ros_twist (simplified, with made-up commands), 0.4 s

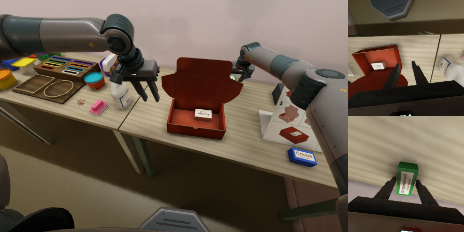R 909 -269 808, 38 -1 -92, 3 100 0, 71. L 548 148 962, 20 -15 -97, 8 99 -14, 41. Base. Camera 134 9 1350, 64 7 -76, 11 -99 0

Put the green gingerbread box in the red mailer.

right_twist: {linear: {x: -0.001, y: 0.001, z: -0.001}, angular: {x: 0.00, y: 0.00, z: 0.00}}
right_gripper: {position: 0.068}
left_twist: {linear: {x: -0.001, y: 0.000, z: 0.001}, angular: {x: 0.00, y: 0.00, z: 0.00}}
left_gripper: {position: 0.041}
cmd_vel: {linear: {x: 0.000, y: 0.000}, angular: {z: 0.000}}
